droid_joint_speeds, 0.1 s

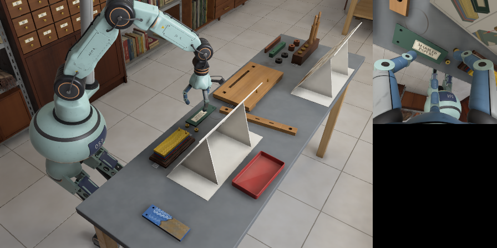R joints -27 24 94 -9 55 138, 441 216 100, -2 -5 -100, -28 -96 5, 83, tips 0 -49 147, 43 25 147, -43 24 146. Torso joints 195. Base. Camera 813 -952 1004, -27 72 -64, 94 34 -1

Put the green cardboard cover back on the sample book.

[-0.27, 0.32, -0.44, 0.08, 0.07, 0.22, 0.41, 0.000, 0.000, 0.000, 0.000, 0.000, 0.000, 0.000, 0.000, 0.000, 0.000, 0.000, 0.000, 0.00]
